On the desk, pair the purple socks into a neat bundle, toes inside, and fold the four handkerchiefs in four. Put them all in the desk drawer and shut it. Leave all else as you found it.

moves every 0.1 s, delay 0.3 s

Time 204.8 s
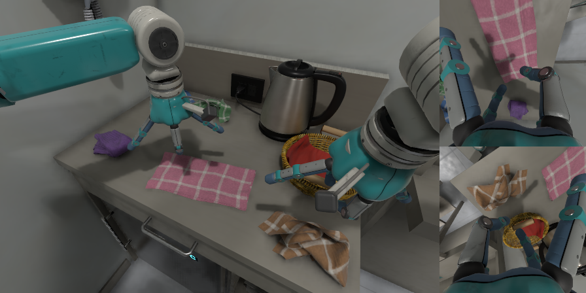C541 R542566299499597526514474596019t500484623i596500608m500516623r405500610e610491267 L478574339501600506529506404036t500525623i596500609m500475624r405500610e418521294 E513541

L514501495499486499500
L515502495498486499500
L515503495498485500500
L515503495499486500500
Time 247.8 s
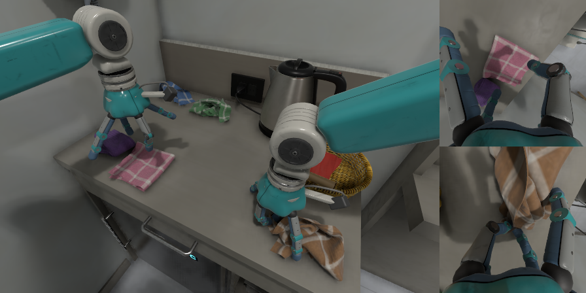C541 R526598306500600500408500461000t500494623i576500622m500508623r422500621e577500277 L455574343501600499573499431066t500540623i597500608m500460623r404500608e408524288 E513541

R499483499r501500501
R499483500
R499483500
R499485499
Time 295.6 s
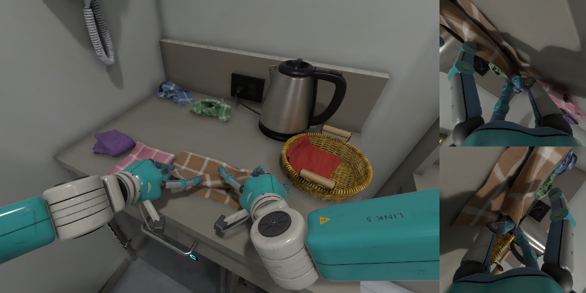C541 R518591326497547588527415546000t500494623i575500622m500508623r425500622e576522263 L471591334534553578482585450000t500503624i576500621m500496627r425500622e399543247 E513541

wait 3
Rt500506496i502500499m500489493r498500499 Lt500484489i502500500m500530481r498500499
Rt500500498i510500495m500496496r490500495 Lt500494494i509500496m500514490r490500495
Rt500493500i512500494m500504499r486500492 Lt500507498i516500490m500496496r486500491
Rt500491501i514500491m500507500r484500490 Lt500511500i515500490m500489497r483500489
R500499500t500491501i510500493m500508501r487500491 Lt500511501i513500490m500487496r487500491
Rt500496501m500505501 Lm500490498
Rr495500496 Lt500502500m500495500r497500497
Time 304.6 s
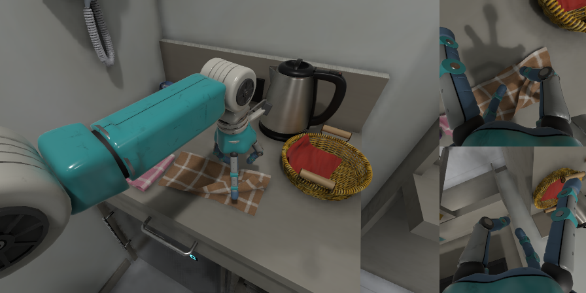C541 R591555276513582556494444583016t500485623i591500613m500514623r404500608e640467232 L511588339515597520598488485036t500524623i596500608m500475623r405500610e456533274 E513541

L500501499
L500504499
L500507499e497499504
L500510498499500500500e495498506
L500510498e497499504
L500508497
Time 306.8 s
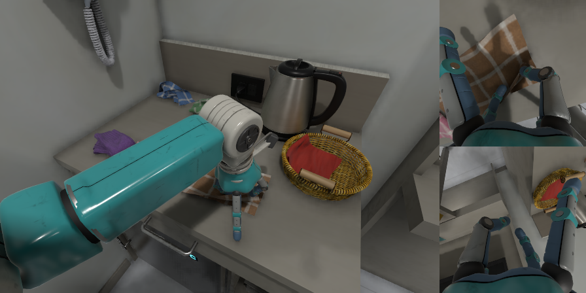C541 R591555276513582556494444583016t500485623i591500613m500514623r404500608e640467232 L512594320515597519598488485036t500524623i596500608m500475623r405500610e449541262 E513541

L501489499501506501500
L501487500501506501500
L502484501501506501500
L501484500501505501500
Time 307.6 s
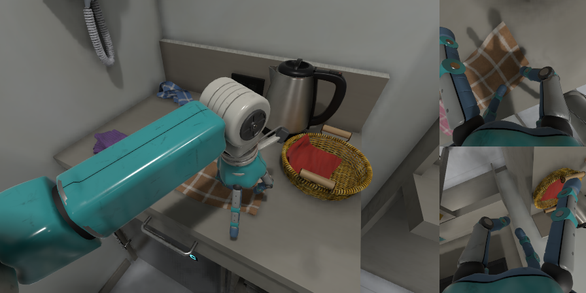C541 R591555276513582556494444583016t500485623i591500613m500514623r404500608e640467232 L513587319515597519595491471036t500524623i596500608m500475623r405500610e449541263 E513541

hold
L500499499
hold
hold
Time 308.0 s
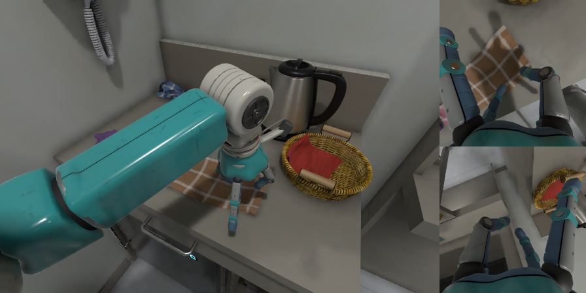C541 R591555276513582556494444583016t500485623i591500613m500514623r404500608e640467232 L513583319515597519595492468036t500524623i596500608m500475623r405500610e449540264 E513541

L501501501499501501500
L503503503498502502500
L506504506496502504500e508490516
L507506507495502505500e509486521
L506508507495503505500e510484522
L505510507495503505500e513484519
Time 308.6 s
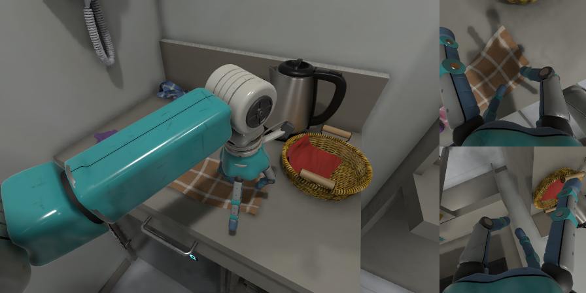C541 R591555276513582556494444583016t500485623i591500613m500514623r404500608e640467232 L514585320513598516594493467036t500524623i596500608m500475623r405500610e450540266 E513541

L504511507495502505500
L504511505496502504500
L503510503
L501510502e503495505
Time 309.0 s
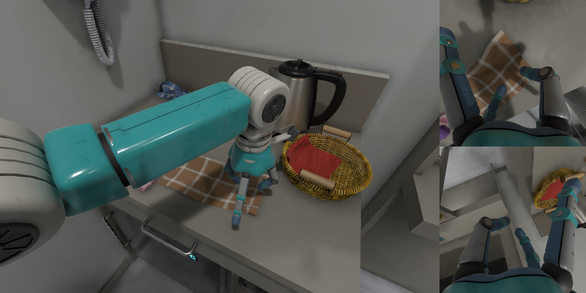C541 R591555276513582556494444583016t500485623i591500613m500514623r404500608e640467232 L516589323506599509593498464036t500524623i596500608m500475623r405500610e455533275 E513541

L500508502e500496506
L500506502e500497504
Le500499502
hold
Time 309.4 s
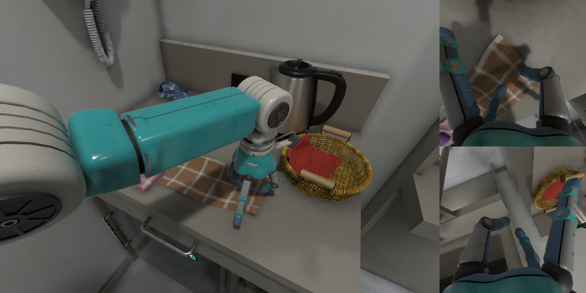C541 R591555276513582556494444583016t500485623i591500613m500514623r404500608e640467232 L518594325502600505593500462036t500524623i596500608m500475623r405500610e460529278 E513541

hold
L500500499
L500501499
L500502499
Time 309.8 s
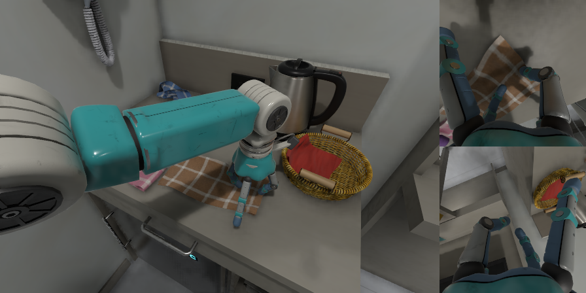C541 R591555276513582556494444583016t500485623i591500613m500514623r404500608e640466232 L518596325503600505593500462036t500524623i596500608m500475623r405500610e460528279 E513541

L500502500
L500502500
L500503500
L499504499
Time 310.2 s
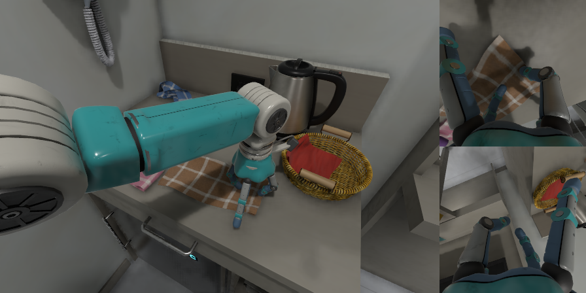C541 R591555276513582556494444583016t500485623i591500613m500514623r404500608e640466232 L518597325503600505593500462036t500524623i596500608m500475623r405500610e460528279 E513541

L499503499
Lt500502501
hold
hold
Lt500497501m500503501r498500498
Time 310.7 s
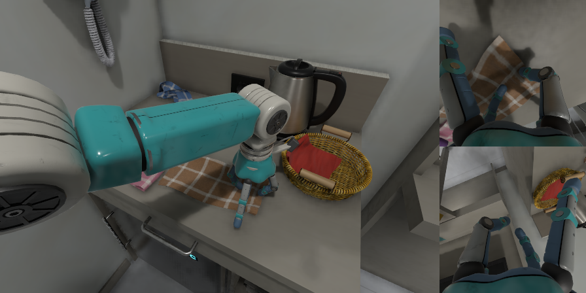C541 R591555276513582556494444583016t500485623i591500613m500514623r404500608e640467232 L518597326503600506593499462034t500523622i596500608m500476622r405500610e461527279 E513541

hold
L498502499t500496501m500504501
Lt500496500m500504500
Lt500495500m500504500
L498503499t500496500m500504500
Lt500496501m500504501
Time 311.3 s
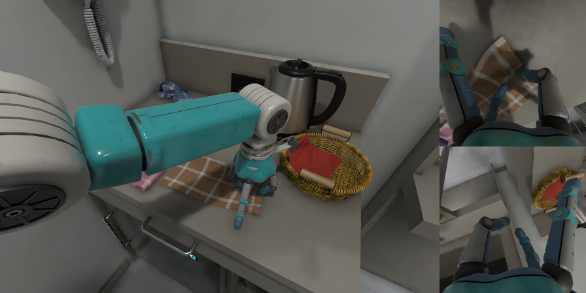C541 R591555276513582556494444583016t500485623i591500613m500514623r404500608e640467232 L518597326503600506593499462028t500520623i596500608m500479623r406500610e461527279 E513541

Lt500497501m500503501
Lt500497501m500503501
Lt500496501m500504501
Lt500496500m500504500
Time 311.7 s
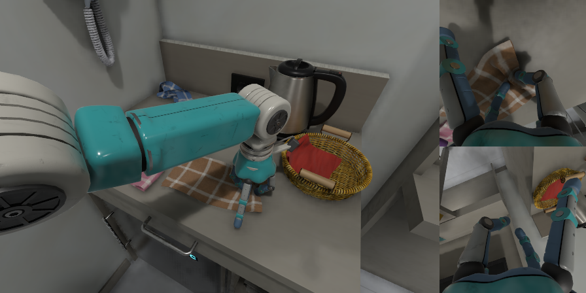C541 R591555276513582556494444583016t500485623i591500613m500514623r404500608e640466232 L518597326503600506593499462015t500513622i596500608m500485622r406500610e461527279 E513541

Lt500496500m500505500
Lt500496500m500505500
Lt500497501
Lt500500499m500501500
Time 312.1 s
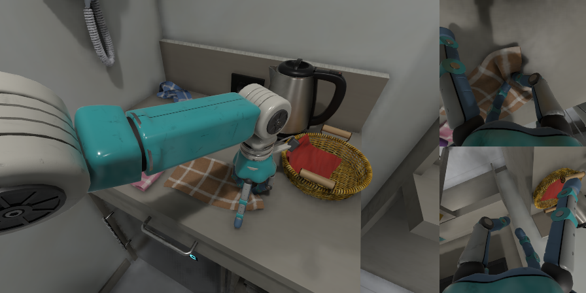C541 R591555276513582556494444583016t500485623i591500613m500514623r404500608e640466232 L518597326503600506593499462005t500508623i596500608m500489623r406500610e461527279 E513541

Lt500495497i498500502m500508496r499500499
L498503500t500492495i496500504m500513493r502500502
L498502499t500491496i495500504m500513493r505500504
Li495500504r506500505
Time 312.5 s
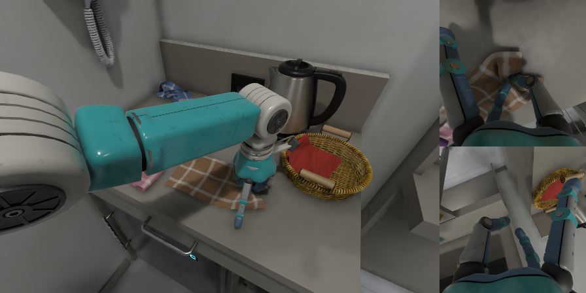C541 R591555276513582556494444583016t500485623i591500613m500514623r404500608e640467232 L518597326503600506593499462001t500506624i596500608m500491624r406500610e461527279 E513541

Li495500504r506500504
Lt500491495i495500504r505500503
L498503499i494500504r504500503
Li494500504r506500503
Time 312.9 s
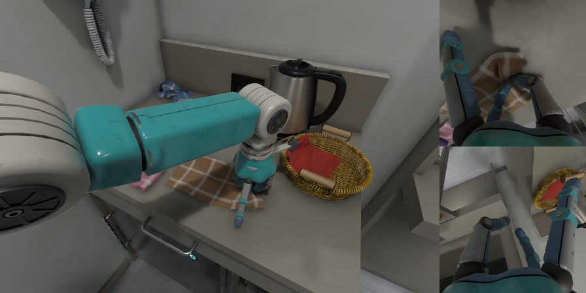C541 R591555276513582556494444583016t500485623i591500613m500514623r404500608e640466232 L518597326503600506593499462001t500506623i592500612m500491623r409500613e461527279 E513541

Li494500504
Li494500503r503500502
Li496500502r504500502
Lr504500502
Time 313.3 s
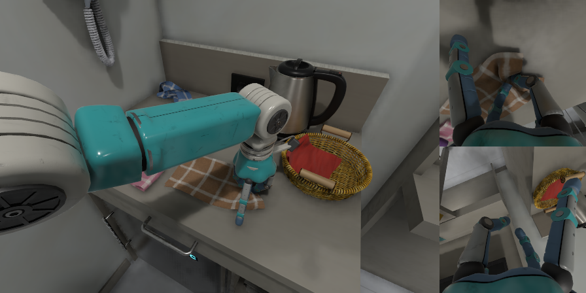C541 R591555276513582556494444583016t500485623i591500613m500514623r404500608e640466232 L518597326503600506593499462001t500505623i585500617m500491623r415500618e461527279 E513541

Li497500502r502500501
Li496500502r502500501
Li497500501r502500501
Li499500500
Li499500500
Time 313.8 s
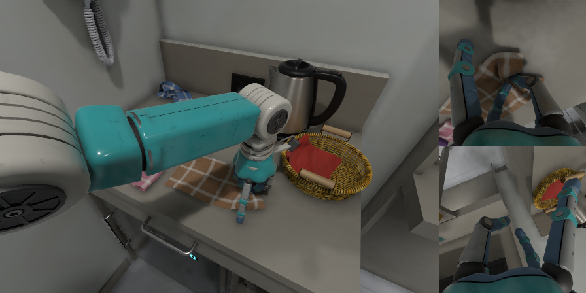C541 R591555276513582556494444583016t500485623i591500613m500514623r404500608e640466232 L518597326503600506593499462001t500505623i580500620m500491623r421500620e461527279 E513541

hold
Lr502500501
hold
Li499500500
hold
L499498500
L497497500499500500500
L496495500
L496492500498500500500r501500500
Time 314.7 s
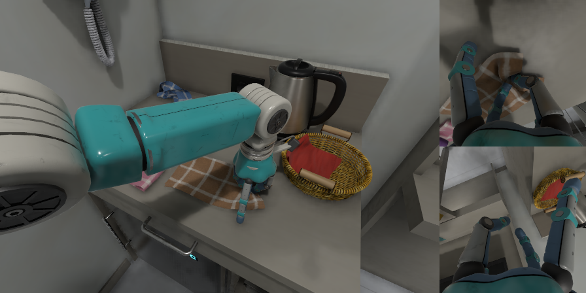C541 R591555276513582556494444583016t500485623i591500613m500514623r404500608e640466232 L518597326503600506593499462001t500505623i575500622m500491623r421500621e461527279 E513541

L496488500497501499500
L496487501497501499500r501500500
L494487501497500500500r501500500
L494487501497500499500
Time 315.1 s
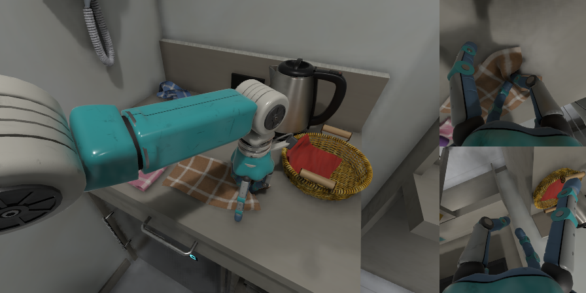C541 R591555276513582556494444583016t500485623i591500613m500514623r404500608e640466232 L517595325503600503593499462000t500505623i575500622m500492623r423500621e459527280 E513541

L494488501497501498500
L493489501497501497500
L491488502498501496500
L490488503498501495500
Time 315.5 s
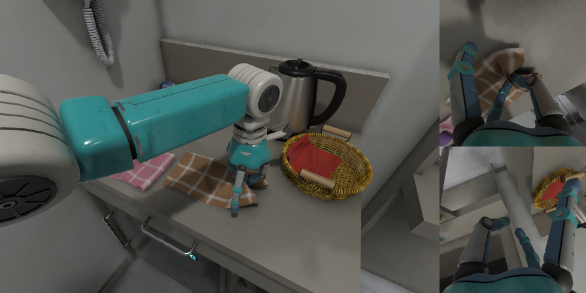C541 R591555276513582556494444583016t500485623i591500613m500514623r404500608e640466232 L515590326504600499592496461000t500505623i575500622m500492623r425500622e457528281 E513541

L490488503498501495500
L490489503498501496500
L489492503498501496500
L489494503498501495500
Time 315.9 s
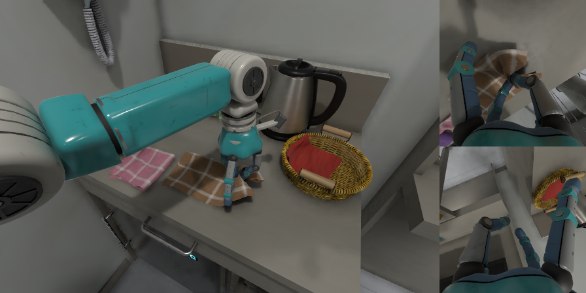C541 R591555276513582556494444583016t500485623i591500613m500514623r404500608e640466232 L511585327510599495591489460000t500505623i575500622m500492623r425500622e451530281 E513541

L488496503498501494500
L488498503497501493500
L488499504496500493500
L487499505496500492500
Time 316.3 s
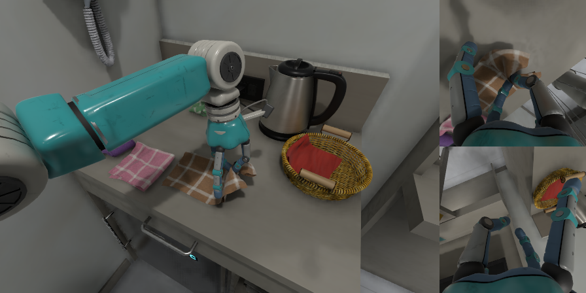C541 R591555276513582556494444583016t500485623i591500613m500514623r404500608e640466232 L507582329517598492589481459000t500505623i575500622m500492623r425500622e446531282 E513541

L486500505496500492500
L486499505497500492500
L487499504497500492500
L488500504496500493500
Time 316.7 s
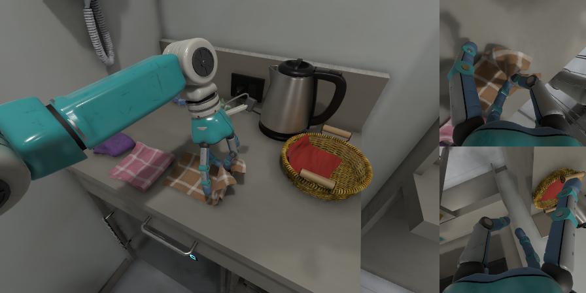C541 R591555276513582556494444583016t500485623i591500613m500514623r404500608e640466232 L502581331528595486586469460000t500505623i575500622m500492623r425500622e441533281 E513541

L488501504496500493500
L489503504497500493500
L489506504497500493500
L489507504497500494500
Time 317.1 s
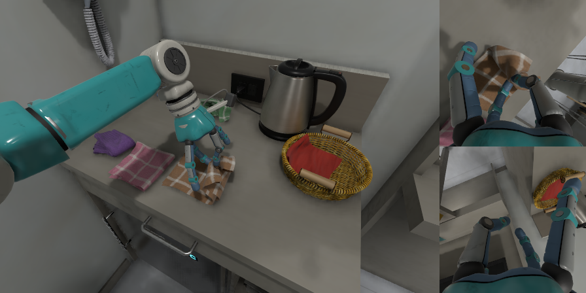C541 R591555276513582556494444583016t500485623i591500613m500514623r404500608e640466232 L496582333539590481582457462000t500506623i575500622m500492623r425500622e436533281 E513541

L489508504497500494500
L491509503497500494500
L491509503498499494500
L492509503498499495500
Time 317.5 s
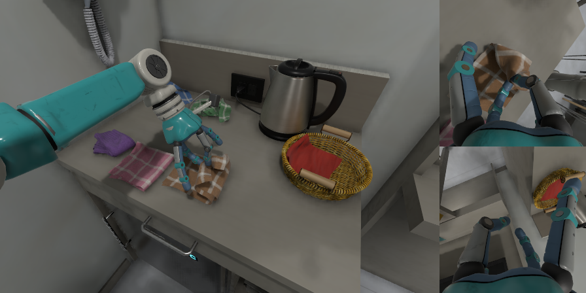C541 R591555276513582556494444583016t500485623i591500613m500514623r404500608e640466232 L492584335548584477577446464000t500506623i575500622m500492623r425500622e434533282 E513541

L492510503498500496500
L493510503499501497500
L493509502499500498500
L494509502499500498500
